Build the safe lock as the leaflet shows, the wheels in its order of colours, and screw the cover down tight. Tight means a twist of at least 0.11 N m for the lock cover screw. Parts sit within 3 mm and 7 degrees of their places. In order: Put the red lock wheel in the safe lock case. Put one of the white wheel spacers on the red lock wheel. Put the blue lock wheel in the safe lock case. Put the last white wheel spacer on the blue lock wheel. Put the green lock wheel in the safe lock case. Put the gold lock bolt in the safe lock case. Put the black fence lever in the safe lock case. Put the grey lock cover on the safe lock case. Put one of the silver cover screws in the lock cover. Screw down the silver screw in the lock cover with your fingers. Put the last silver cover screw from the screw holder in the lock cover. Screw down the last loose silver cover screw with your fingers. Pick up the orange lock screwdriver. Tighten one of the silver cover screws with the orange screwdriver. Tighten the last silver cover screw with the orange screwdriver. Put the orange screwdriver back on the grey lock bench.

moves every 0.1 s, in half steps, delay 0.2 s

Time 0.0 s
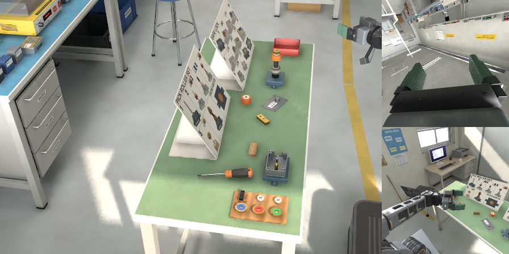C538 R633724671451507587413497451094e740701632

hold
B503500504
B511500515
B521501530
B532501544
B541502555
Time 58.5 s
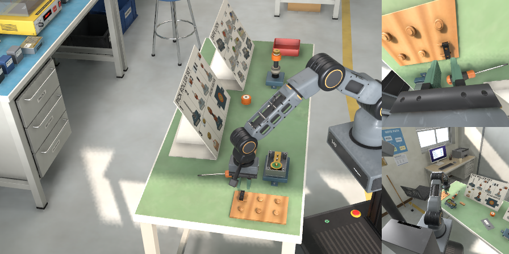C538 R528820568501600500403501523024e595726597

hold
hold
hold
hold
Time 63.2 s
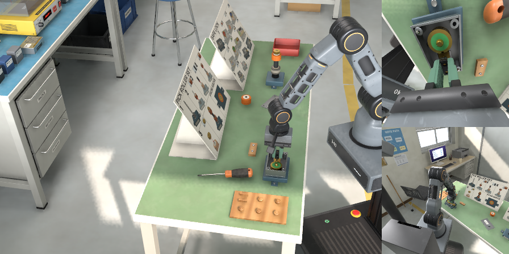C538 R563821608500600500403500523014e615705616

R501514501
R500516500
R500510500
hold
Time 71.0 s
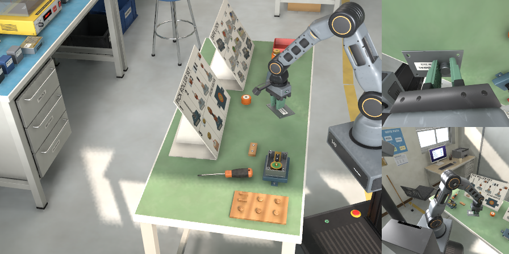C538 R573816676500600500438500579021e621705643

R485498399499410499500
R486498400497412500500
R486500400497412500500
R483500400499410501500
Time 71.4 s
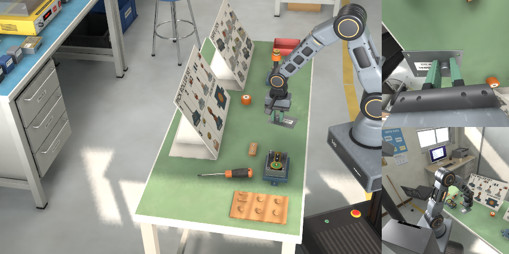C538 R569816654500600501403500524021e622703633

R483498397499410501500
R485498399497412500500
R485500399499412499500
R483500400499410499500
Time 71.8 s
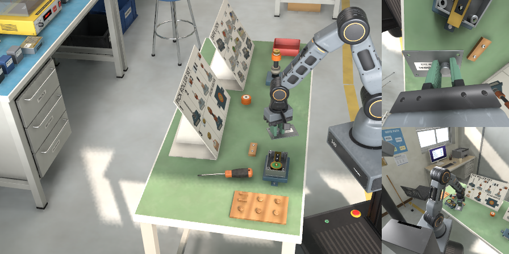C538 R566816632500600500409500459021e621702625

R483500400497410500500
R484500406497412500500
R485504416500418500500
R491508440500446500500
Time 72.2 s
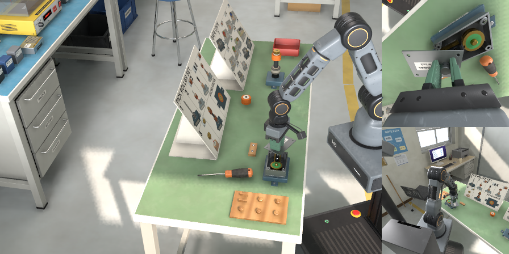C538 R563816611500600500453500412021e619703618

R494512462497474500500
R495508482497492500500
R497504494500498500500
hold
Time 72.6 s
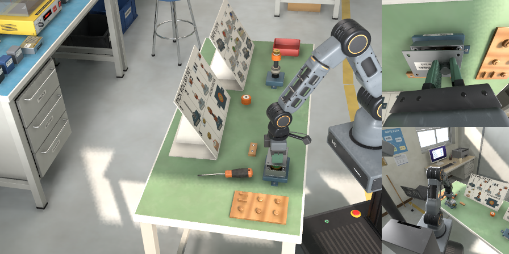C538 R561817597500600500494500400021e616705612

hold
R500498500
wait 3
R501506501500500503500
R503512500
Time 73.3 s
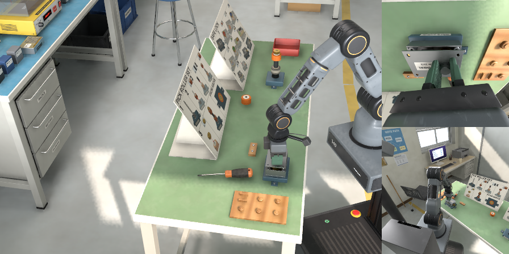C538 R560818597500600500495500400021e615706611

R503514500
R500512500
hold
R501502501
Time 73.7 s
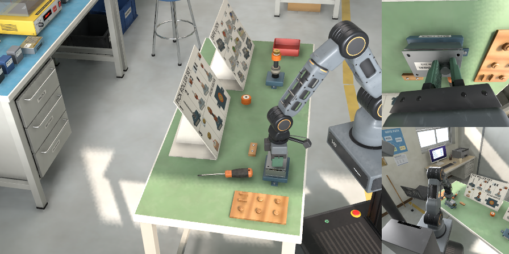C538 R561821597499600500495500400021e614706611

hold
hold
R500500500500500500515
R500500500499500501509
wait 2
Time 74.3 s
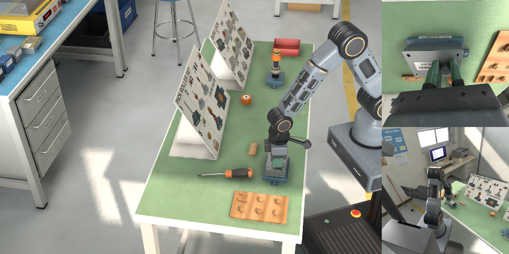C538 R561821597499600500495500400021e614707611

hold
hold
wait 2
R500486500
R499474501
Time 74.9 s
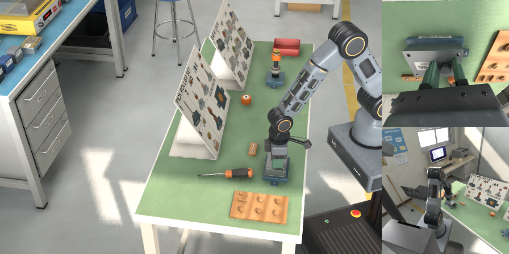C538 R561821597498600499495499400030e614706611

R495466509500502500500
R488470519501510499496
R479480532501540499500
R471490546500572500493
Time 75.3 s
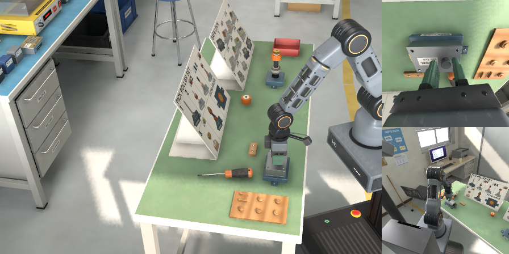C538 R561817597498600499494499400030e617705612

R464498559500586500500
R457500567500590500490
R457500570501592499500
R459502568501592499497
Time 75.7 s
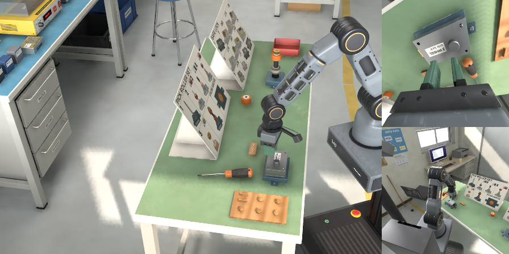C538 R555814607499600500452499412023e615705616

R461508562501590499500
R465518555500586500500
R476538541500556500500
R484552526500524500500
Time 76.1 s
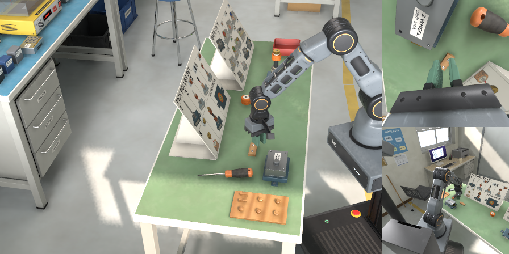C538 R546814621500600500407500462017e609709621

R491552513501508501500
R497542503
R501522499
hold
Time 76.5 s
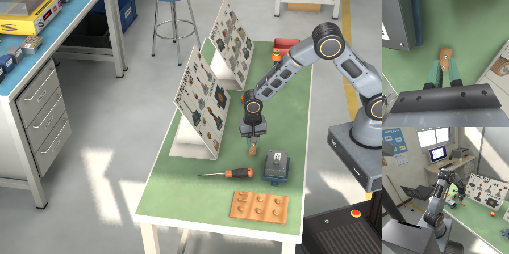C538 R542824628500600500401500489017e602714624

hold
hold
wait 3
R500512500499498499500
R500524500
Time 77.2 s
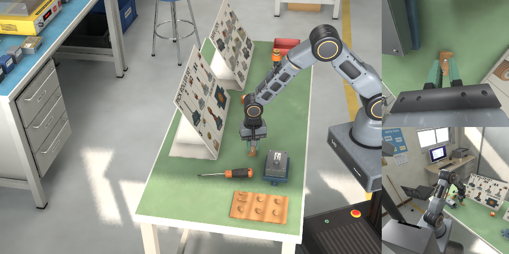C538 R542827628499600500401499488017e600716624

R500526500
R500520500
R500512500
hold
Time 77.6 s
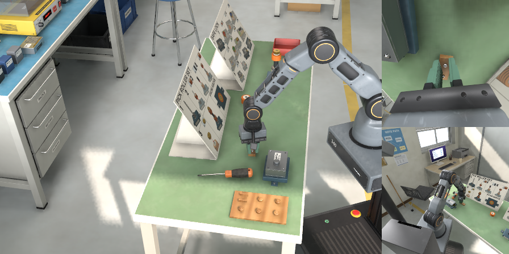C538 R542831628500600499401500488017e598718624

hold
R500504500500500500483
hold
hold
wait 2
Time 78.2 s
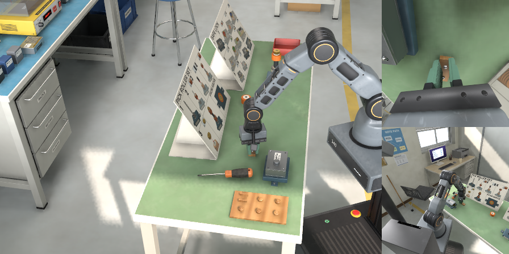C538 R542832628500600500401500488017e597718624

hold
hold
hold
R501490501
R501476501
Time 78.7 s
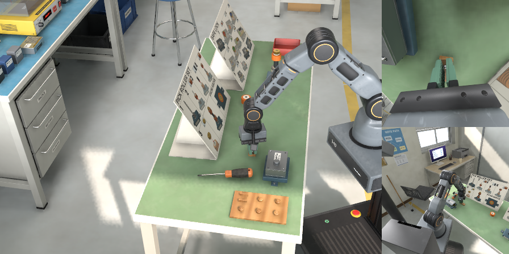C538 R542832628499600500401499487008e597718624

R500460500
R501452499
R506432497
R517422491501504499500
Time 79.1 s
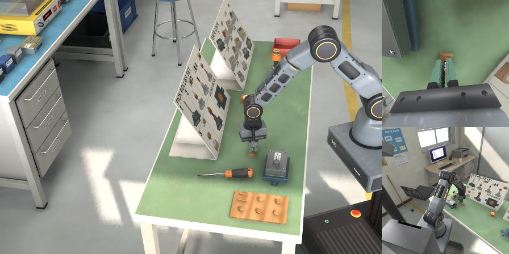C538 R542827628500600499401500488008e600716624

R543436477501532499500
R568464462500564500500
R586484454500578500500
R589496451501578499500
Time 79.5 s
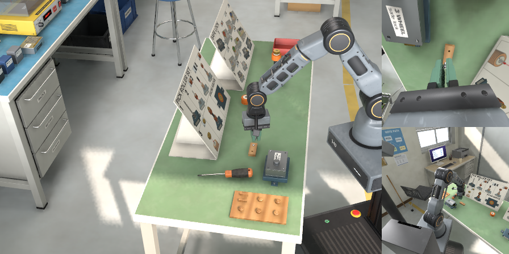C538 R546813625500600500400500497008e610708623

R583510454501574499500
R571520462500566500500
R549528474499542499500
R524530486
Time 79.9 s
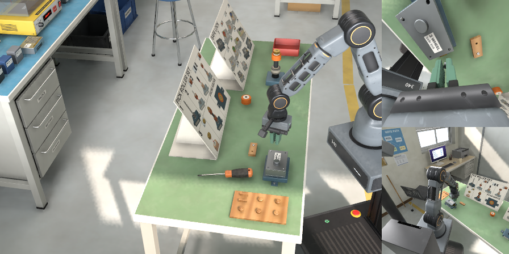C538 R564812615500600500414500551008e623701619

R507522495
R503508500500500500500
hold
hold
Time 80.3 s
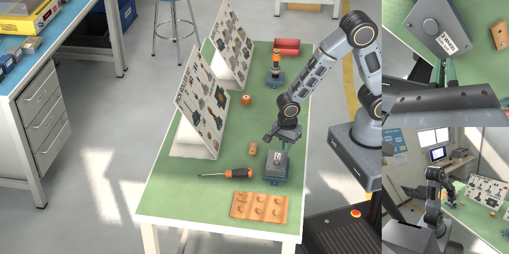C538 R571817611501600500425501566008e623701618

hold
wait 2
R497506500
R497512500
R499514499
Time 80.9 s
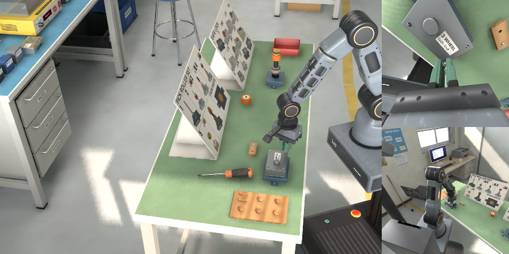C538 R571817611500600500425500566008e623701618

R500512500
R501512501
R500510500
hold
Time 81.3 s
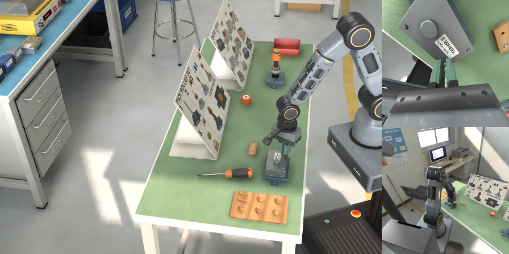C538 R571821611500600500425500566008e620703618

hold
R499502501501546501500
R499502501501590501500
R499502501500608500500
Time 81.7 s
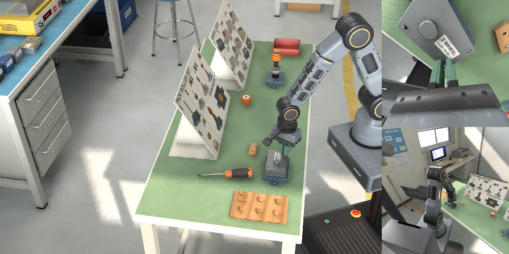C538 R571821611500600500427500569008e620703617

R499502501500610500500
R499502501501610501500
R499502501503610500500
R499502501500612500500
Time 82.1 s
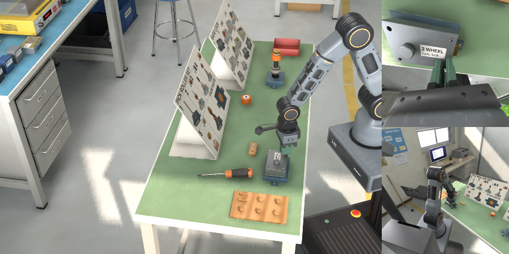C538 R571821611500600500497500600008e620703618

R500502500500610500500
R500502500501612501500
R500502500503610500500
R499502501500610500500
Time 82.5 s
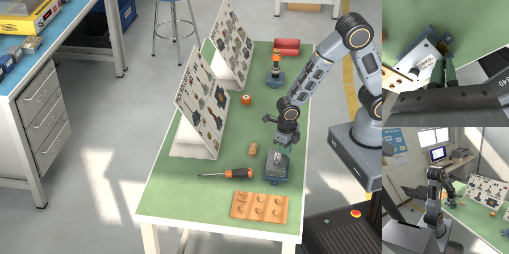C538 R571821611500600500570500571008e620703618

R499502501500610500500
R499502501501612501500
R499504501501612501500
R499504501501612501500
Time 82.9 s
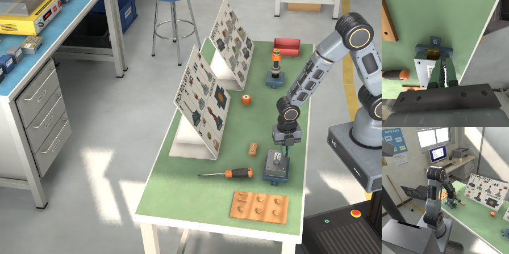C538 R571821611500600500600500499008e620703618

R499504501500612500500
R499504501501610499500
R499504501503602500514
R497504500501566501504
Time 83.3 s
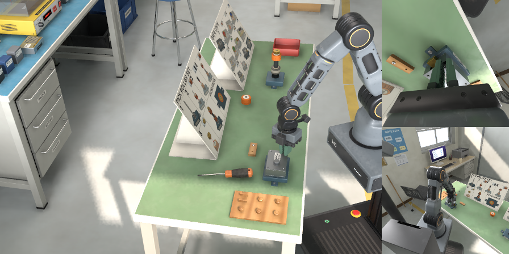C538 R571821611500600499568500427008e620703618

R497502500500526500500
R499502501500506500500
hold
hold
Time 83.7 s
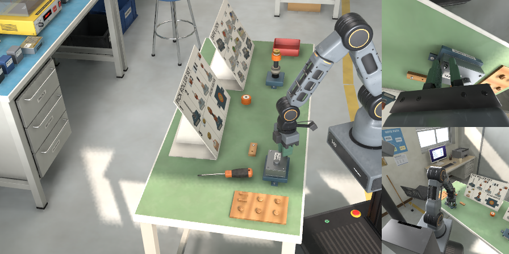C538 R571821611500600500534500406022e620703617

hold
hold
hold
R500500500500454500500
R500500500500408500500
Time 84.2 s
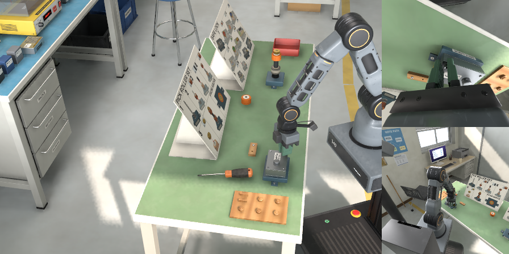C538 R571821612500600500534500406012e620703618

R500500500499388499500
R500500500499386499500
R500500500499386499500
R500500500499386501500
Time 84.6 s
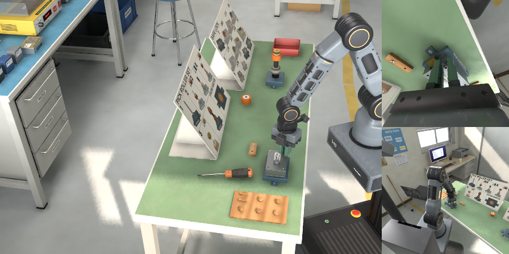C538 R571821612500600500583500445012e620703617

R500500500499388501500
R500500500499388499500
R500500500499386499500
R500500500500388500500
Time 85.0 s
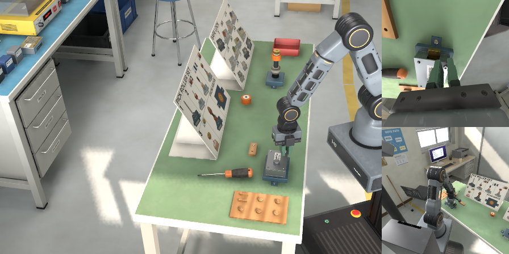C538 R571821612500600500597500525012e620703618

R500500500500388500500
R500500500499386499500
R500500500499388499500
R500500500497388500500
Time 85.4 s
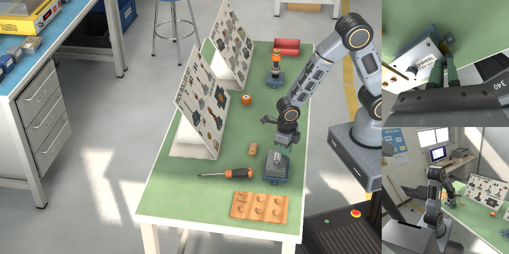C538 R571821611500600500547500588012e620703617

R500500500499386501500
R500500500500388500500
R500500500500386500500
R500500500499386499500
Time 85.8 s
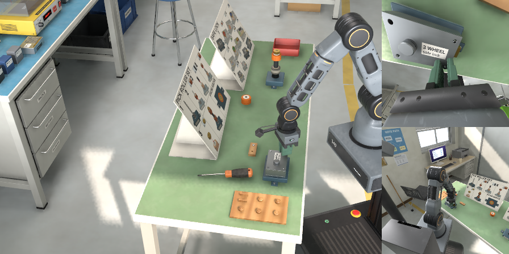C538 R571821612500600500466500594012e620703618

R500500500499388499500
R500500500500388500500
R500500500499386501500
R500500500497386500500
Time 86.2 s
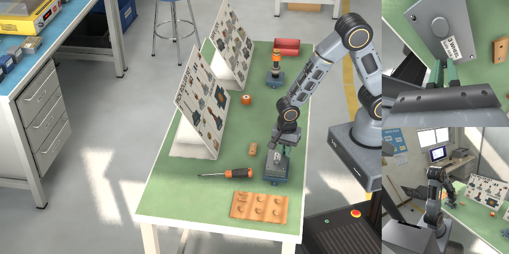C538 R571821611500600500408500538012e620703617

R500500500499386499500
R500500500500388500500
R500500500500386500500
R500500500499386501500
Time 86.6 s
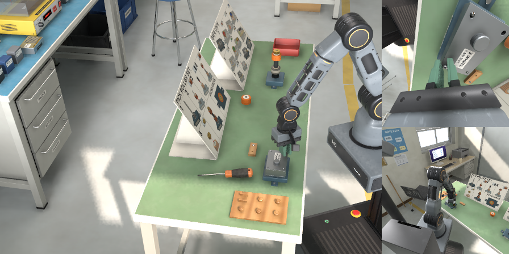C538 R571821611500600500410500457012e620703617

R500500500497388500500
R500500500499394499488
R499500501500432500500
hold
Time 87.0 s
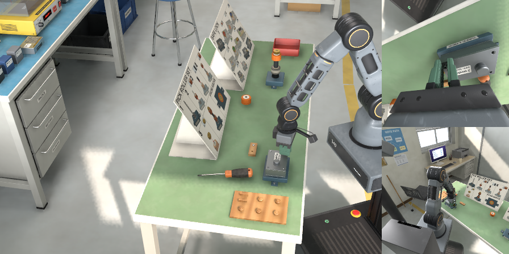C538 R571821611500600500471500404012e620703617

hold
hold
hold
R501500501500508500500
R501500501500546500500
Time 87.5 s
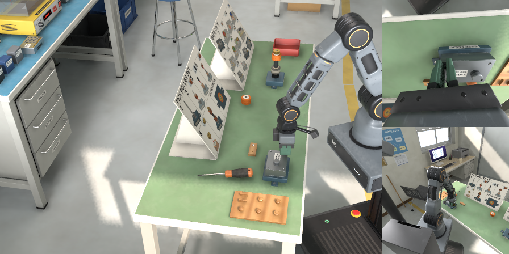C538 R571821611500600500491500400008e620703617

R501500501500588500500
R500500500501610499500
R500500500501612499500
R500500500503614500500
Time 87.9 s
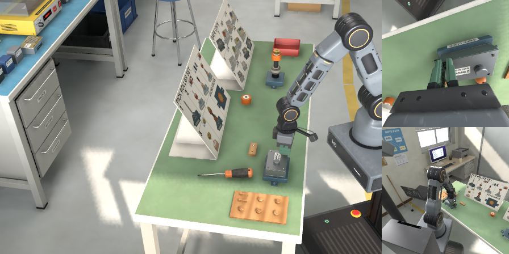C538 R571821611500600499459499409008e620703618

R500500500501614501500
R500500500501614501500
R500500500500614500500
R499500499500612500500
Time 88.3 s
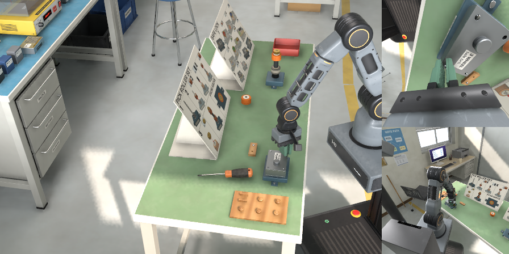C538 R571821612500600500405500469008e620703617

R499500499500614500500
R499498499501614499500
R497498500503612500500
R497498500501612501500
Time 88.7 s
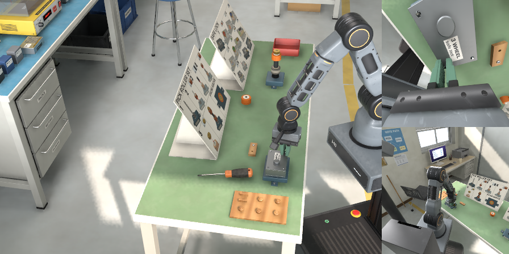C538 R571822612500600500419500559008e620703617

R497498500500614503500
R497498500501614501500
R497498500501614501500
R497498500501614501500
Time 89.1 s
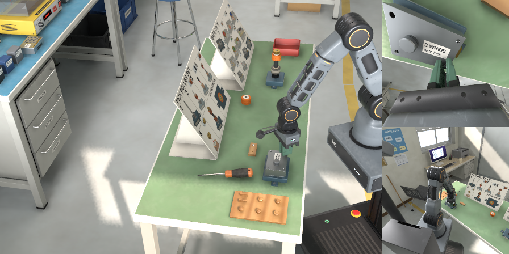C538 R571822611500600500478500598008e620703617

R496498502501612501500
R496498502501614501500
R497498503501612501500
R497498503501614501500
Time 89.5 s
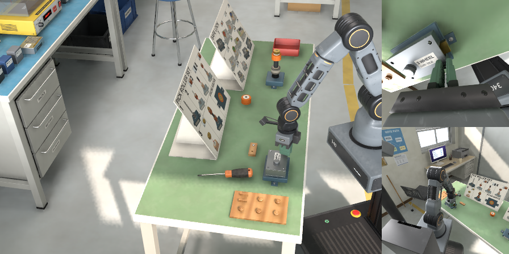C538 R571822611500600500558500581008e620703617

R497498503501614501500
R497498503501612501500
R497498503501612501500
R500498503501612501500
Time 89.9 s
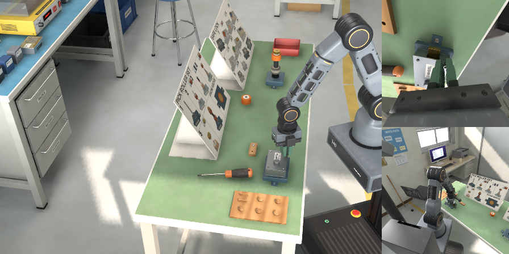C538 R571822611500600500599500512008e619703617

R500498503501612501500
R500498503501614499500
R500498503501606499514
R500498503503566500504
